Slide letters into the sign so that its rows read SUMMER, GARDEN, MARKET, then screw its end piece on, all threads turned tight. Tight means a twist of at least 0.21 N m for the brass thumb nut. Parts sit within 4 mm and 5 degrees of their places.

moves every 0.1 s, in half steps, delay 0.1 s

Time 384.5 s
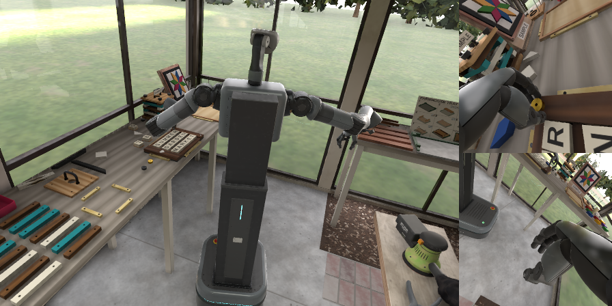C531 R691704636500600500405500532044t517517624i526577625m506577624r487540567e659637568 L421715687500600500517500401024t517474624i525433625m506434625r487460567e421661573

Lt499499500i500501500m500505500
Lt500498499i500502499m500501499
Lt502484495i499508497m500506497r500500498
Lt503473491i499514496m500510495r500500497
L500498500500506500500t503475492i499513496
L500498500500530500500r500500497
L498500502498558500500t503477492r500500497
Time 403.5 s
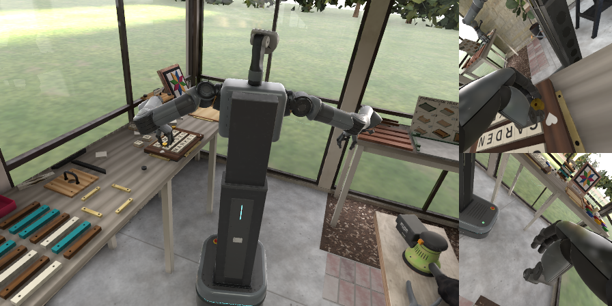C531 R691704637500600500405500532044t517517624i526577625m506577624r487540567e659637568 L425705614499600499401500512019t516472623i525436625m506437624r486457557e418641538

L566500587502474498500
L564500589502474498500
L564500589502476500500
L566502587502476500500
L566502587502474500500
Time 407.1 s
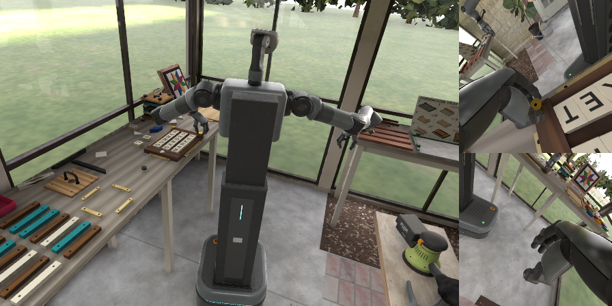C531 R691704636500600500405500532044t517517624i526577625m506577624r487540567e659637568 L468714669501600500411500546019t516472623i525436624m506437624r486457557e424656602

L498500500500580502500e515472562
L496500500500562500500t501489497i500506498m500505498e503456552
L496500500500534500500t500496499i500502499m500502499
L496500500500512500500t500501500i500499500m500499500
Li500499500m500499500
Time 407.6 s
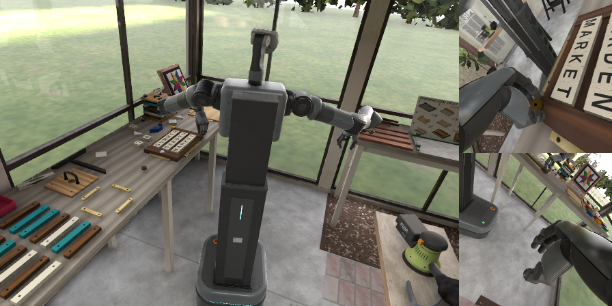C531 R691704636500600500405500532044t517517624i526577625m506577624r487540567e659637568 L468714669500600500449500586020t516472623i525435624m506436624r486457557e427650613

Lt500502500i500498500m500498500
Lt500502500i500498500m500498500
Lt500504500i500496500m500497500
Li500498500m500497500
hold
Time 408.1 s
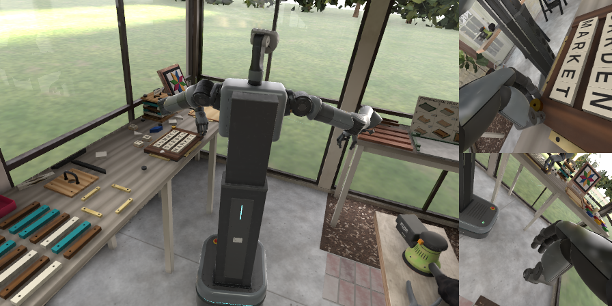C531 R691704637500600500405500532044t517517624i526577625m506577624r487540567e659637569 L467714669500600500449500586028t516476623i526431624m506432624r486457557e427650613

Li500499500m500498500r500501503
Lt501500500r500501505
Lm500499500r500501505
Li500499500r500501506
Lr500501505
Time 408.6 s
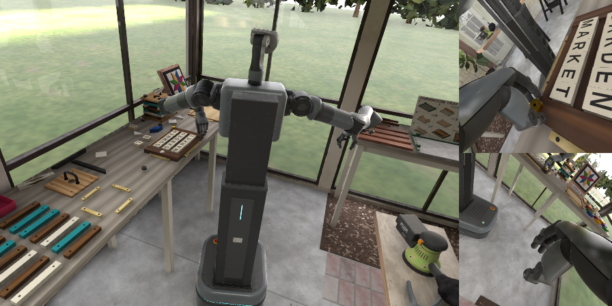C531 R691704637500600500405500532044t517517624i526577625m506577624r487540567e659637568 L467714669500600500449500586031t517477623i526430624m506429624r487459562e427650613

Lr500501504
L500500500500496500500t500502500i500498500m500498500
L500498500500472500500
L500498500500444500500r500500501
L500498500500420500500e465494449
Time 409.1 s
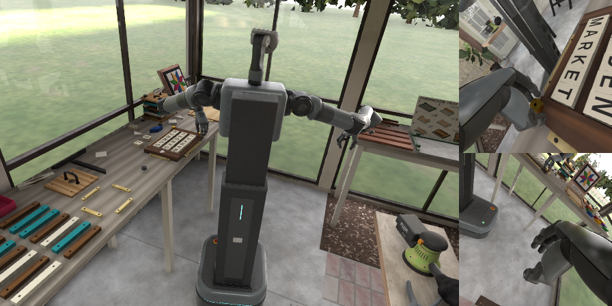C531 R691704637500600500405500532044t517517624i526577625m506577624r487540567e659637568 L467714670500600500433500574035t517479623i526428624m506428624r487460566e425650609

L500498498502404500500
L498498498502398500500
L498498498500396500500
L500498498500396500500
L500500498502396500500
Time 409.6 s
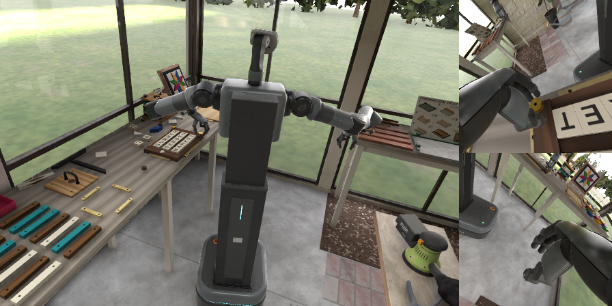C531 R691704636500600500405500532044t517517624i526577625m506577624r487540567e659637568 L467714669499600499400499491035t517479623i526427624m506427624r487460567e414647589

L500502498502396500500
L502500498502398500500e494502424
L506498496504402500500
L506500496504402500500e544580423
L504498500504400500500
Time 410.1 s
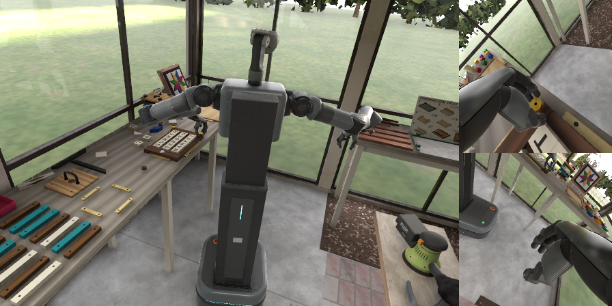C531 R691704636500600500405500532044t517517624i526577625m506577624r487540567e659637568 L467714669500600499447499415035t517479623i526427624m506427624r487460567e415652570

L502500500502396500500
L504500502502394502500
L504500502502394502500
L504498502502406502500
L502500502500424502500
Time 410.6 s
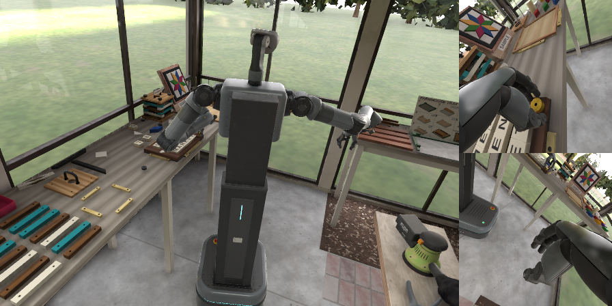C531 R691704636500600500405500532044t517517624i526577625m506577624r487540567e659637568 L468714669501600500537500407035t517479623i526427624m506427624r487460567e441678563

L502500502500452502500
hold
hold
hold
Lt500496500i500503500m500504500
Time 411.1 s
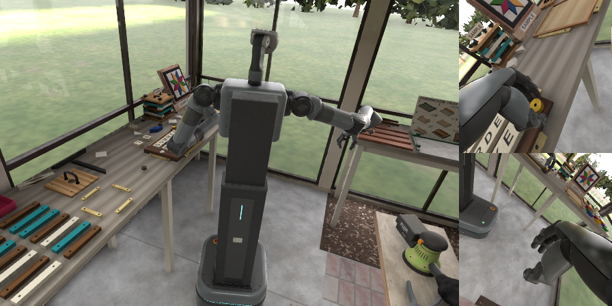C531 R691704636500600500405500532044t517517624i526577625m506577624r487540567e659637568 L468714669500600500556500417035t517479623i526427624m506427624r487460567e447681566

L498500500t500490500i499509500m500510500
Lt500489500i499511500m500511500
L498502498500504500500t500497500i500501500m500501500r500500499
L500502498500526500500t501493498i500501499m500502498r500500497e468482489
L500502498498554500500t501487496i500504498m500504497
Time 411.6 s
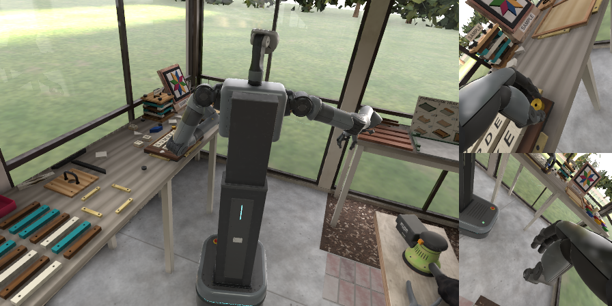C531 R691704637500600500405500532044t517517624i526577625m506577624r487540567e659637568 L468714669500600500549500413022t517472623i525433624m506434625r487460566e445680565

L498500498498580500500t501487496i500506498m500506497r500500497
L496500498500598500500t501487497i499507499m500507498r500500497
L496500500500604498500r500500497
L498500500500604498500t500488497m500507498r500500497
L498500500500600498500i499508498r500500497
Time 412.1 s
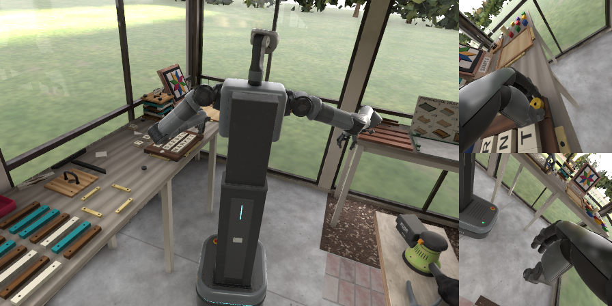C531 R691704636500600500405500532044t517517624i526577625m506577624r487540567e659637568 L467714669499600500466500406019t517470623i525434625m506434624r487460561e421660566

L498500500498596498500
L496502500498596500500r500499497e456412579
L496500502498598500500
L498500502498600498500
L498500502498604498500i500507498r500499499
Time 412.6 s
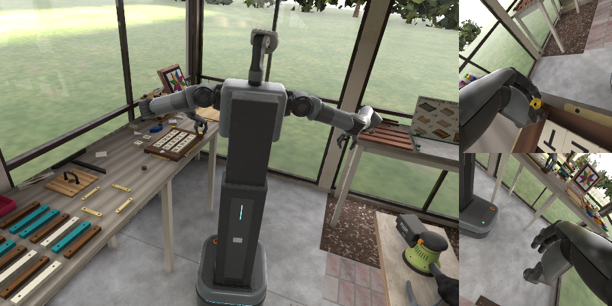C531 R691704636500600500405500532044t517517624i526577625m506577624r487540567e659637568 L467714669499600500405499468019t517470623i525434624m506434624r487459557e411642585

L500500502498606498500
L500500502498606500500
L502500502498606500500
L502500502498606500500
L502500502498596500500
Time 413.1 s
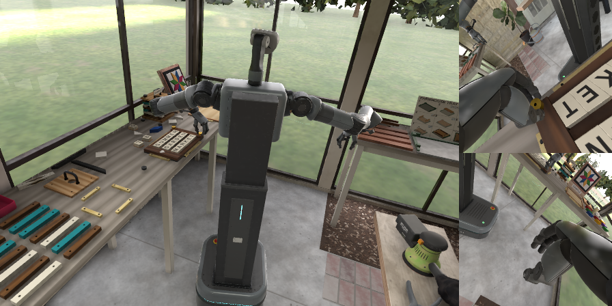C531 R691704637500600500405500532044t517517624i526577625m506577624r487540567e659637568 L467714669500600501420500559019t517470623i525434624m506435624r487458557e421647606

L502500502498580502500t501488496i500505498m500506498r500499500
L502498502498552502500t500495498i500503499m500503499
Lt500501500i500500501m500499500r500501500
Li500499500r500501500
Lt500502500i500499500m500498500
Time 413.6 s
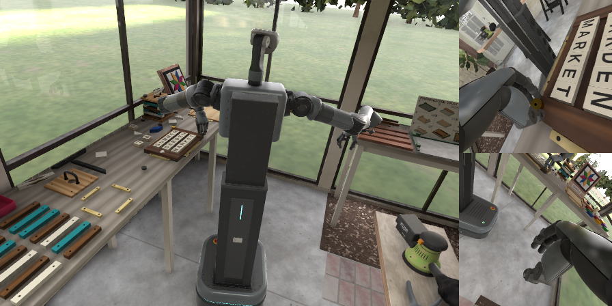C531 R691704637500600500405500532044t517517624i526577625m506577624r487540567e659637568 L467714670500600500449500586022t517472623i525433625m506433624r487458557e426648614

L500500500t500502500i500498500m500498500
Lt500503500i500497500m500496500
Li500497500m500497500
Lt500503500r500501502
Lr500501505
Lt500502500r500501507
